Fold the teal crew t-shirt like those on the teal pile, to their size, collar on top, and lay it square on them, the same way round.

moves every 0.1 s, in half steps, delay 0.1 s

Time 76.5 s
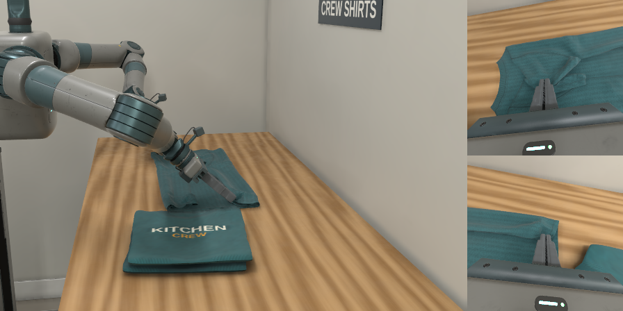C514 R498630648572568513519499402002e445554560 L451626762562578512519500402002e392544831

hold
R494498499500500502510 L496498500500500502509
R494498499500500502500 L496500500
R490498497500500504504 L494498499500502502504
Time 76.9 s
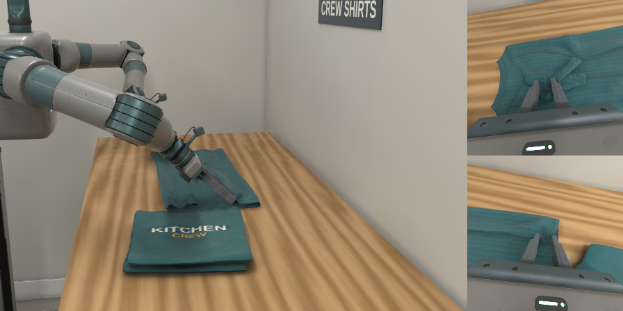C514 R498630648572569513519499402031e445554560 L450626762561578512519500402030e392543831

R484494496499500506500 L486496499499502508500
R474492496499500510504 L478490496497500514504
R465486493499500512500 L470484495496500518500
R457482492499500512500 L465480493496500520500
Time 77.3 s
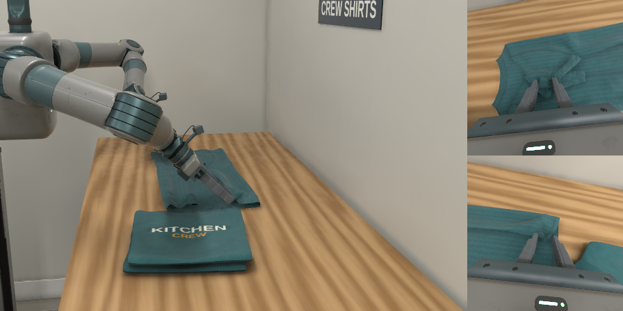C514 R496630648569571513519500402039e445553559 L449626762558581511518500402038e391542831

R457478492496500516500 L463476492496500522500
R459474492496500520503 L463472492496500522503
R467470493496500526500 L467468493496500524500
R471466493495500530500 L468466495496500526500
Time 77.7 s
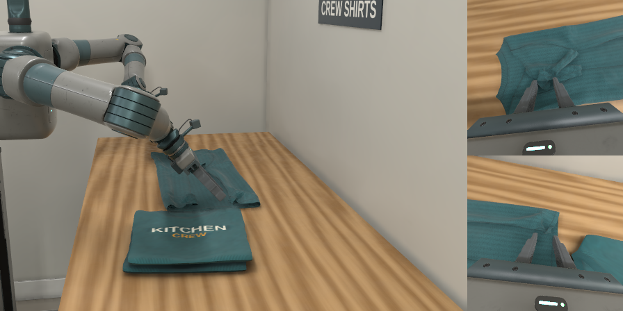C514 R489626646563577512519500402042e444550558 L443623761549587509518500402041e391537832

R472458495493500531500e510434505 L472462495496500526500
R474450496493500533500 L474458496496500526500
R474444496493500533500 L474452496496500526500
R476438496493500535503 L476448496496500526503e494444497
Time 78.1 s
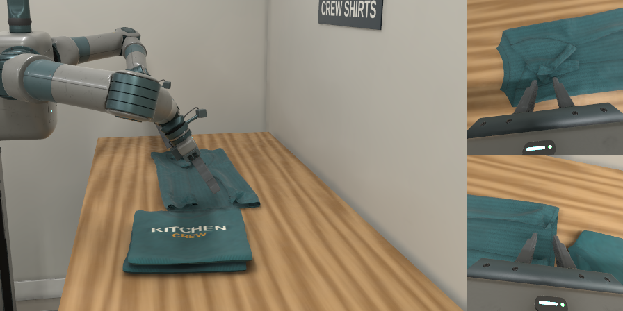C514 R485621645550586509519500402042e445541558 L439617760537593507518500402041e390530832

R478432498495500536500 L476444494496500526500e497444494
R480428498495500536500 L480440494496500526500e497446494
R484422498495500536500 L480438494495500528500e497448494
R486422499495500534500 L482438496496500526500
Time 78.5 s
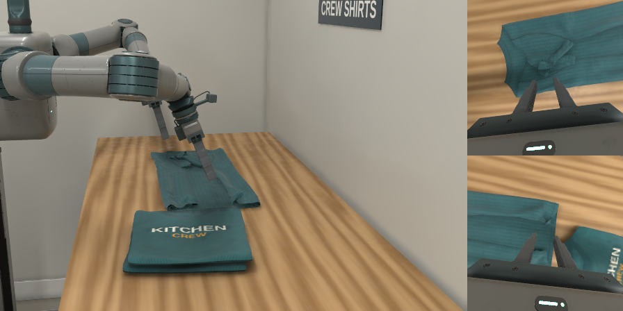C514 R483611645533594506519500402045e445531559 L436609759524597505518501402044e388522832

R490438501496500524500 L486452497496500520500
L492470497
hold
hold
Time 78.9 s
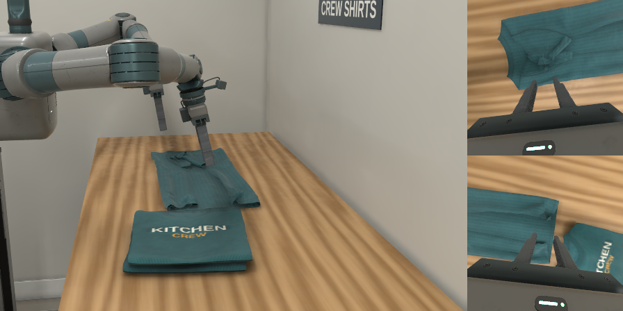C514 R481602645521598504519500402045e446524561 L434602759514599503518500402044e388516831

hold
hold
B500498501
B498493505
B495485511
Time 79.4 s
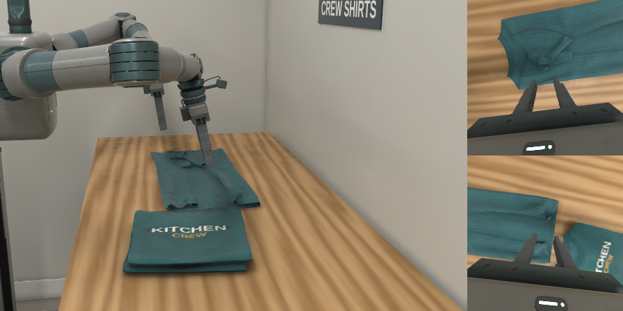C514 R481602645521598504519500402045e446524561 L434602759513599503518500402044e388516831

B493476518
B491467523
B489459528
B486453533
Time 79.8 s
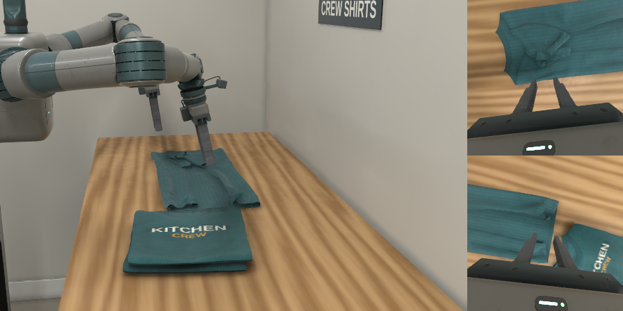C514 R482601643521598505523500403045e450524557 L430602755513599503523500403044e380516824

B485447538
B484441542
B484436546
B483433549
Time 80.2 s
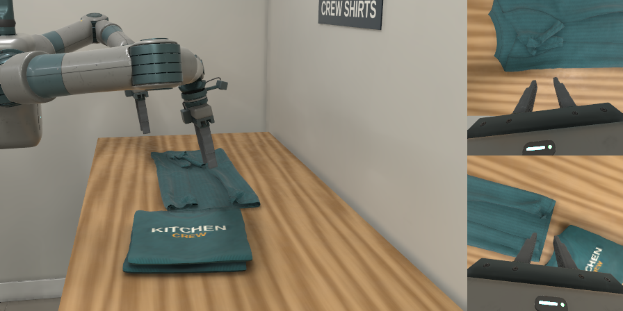C514 R483602637520598507533500406045e461524548 L419602743513599505533500405044e363516806

B482430550
B481428551
B481427552
B481427552
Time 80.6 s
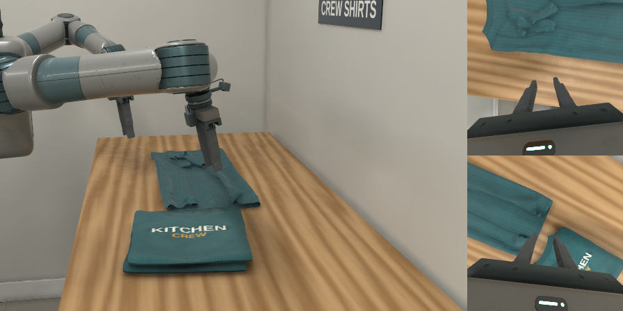C514 R486602630519598510546500411045e476524539 L408602725512599507546500411044e343516781

B481428551
B482431549
B483435547
B484439544
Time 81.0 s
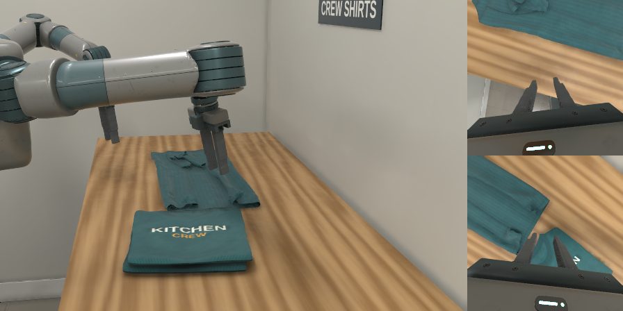C514 R490602622517598512558500419045e493524531 L399602706511599508558501419044e326516751

B485444540
B486450536
B488457531
B490464526
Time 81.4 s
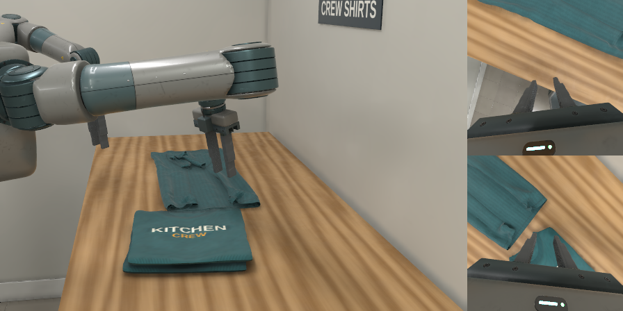C514 R494602617515598514567500426045e508524527 L394602689510599510567501426044e316516726

B492472520
B494481514
B497490508
hold
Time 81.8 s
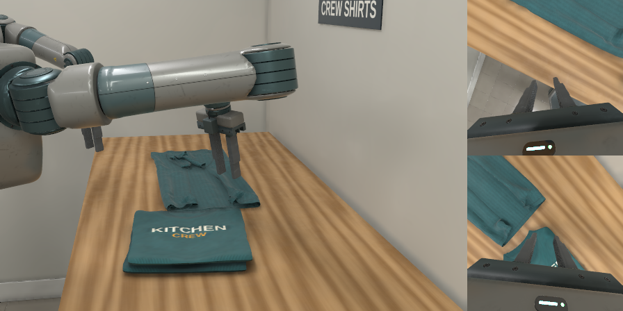C514 R496602614514598515572500430045e515524526 L392602680509599510572501430044e312516712

hold
R497498500
hold
hold
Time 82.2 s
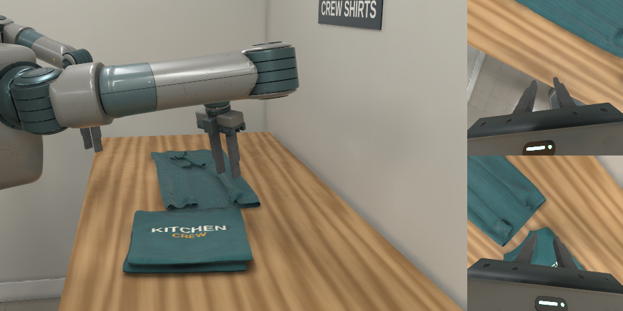C514 R496602615515598515572500431045e516524526 L391602681509599510572500431044e312516711

hold
hold
hold
R502498501502504501500 L507496495500486500500
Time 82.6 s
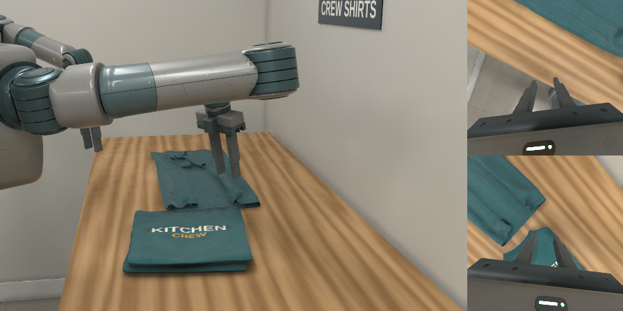C514 R496602615515598515572500431045e516524525 L391602680509599510572501431044e312516711

R503498503500510503500 L515492492498470499500
R507498504502514504500 L525488490498458499500
R509498505502516504500 L529488488497452497500
R510498506503518505500 L530490487497450497500
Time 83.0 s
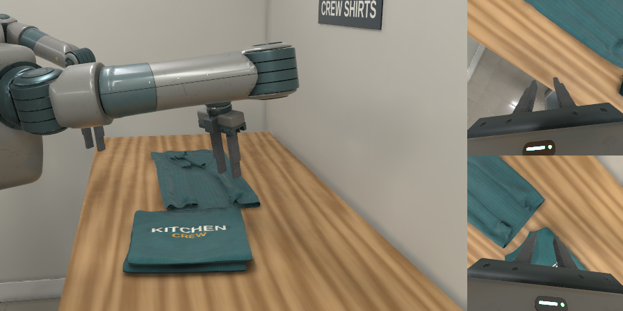C514 R496602615514598515569501427045e516524526 L394601679508599511581500441044e315515712

R510498506503518505500 L530490487497450497500e552488498
R512498508502520507500 L529490485498448499500e552484498
R512498508502520507500 L529492485498450499500e554484496
R512498508503520508500 L529492485498450499500e551488496
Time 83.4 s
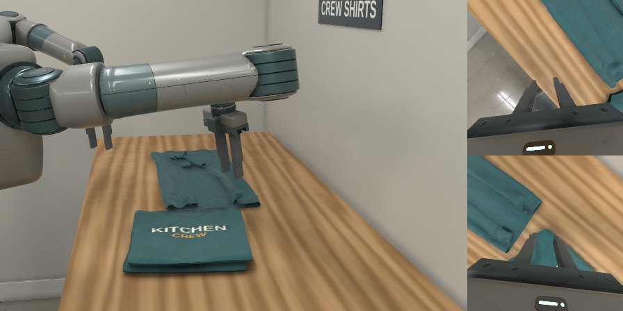C514 R498602616512598515561504421045e516524526 L398600677506599511594498465044e322513711

R512498508503522508500 L529492485497450497500e546488495
R512498508503522508500 L529494482497450497500
R513498509503524508500 L529494482497450497500
R512498510503524508500 L530494484497450497500
